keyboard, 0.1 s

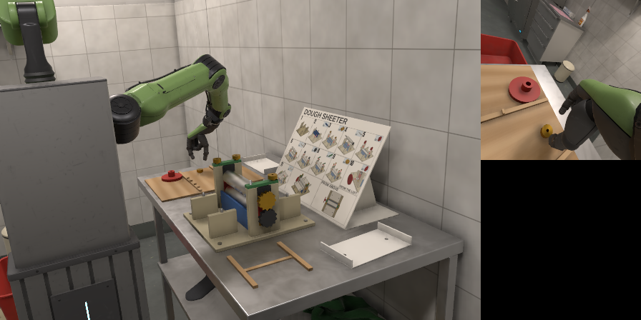R -193 459 1639, 0 100 0, -87 0 49, 25, tips 15 19 125, 16 75 126, 6 43 74, -10 40 66. Base. Camera 533, -2 28 96, 100 6 0

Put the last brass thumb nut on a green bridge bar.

> f13
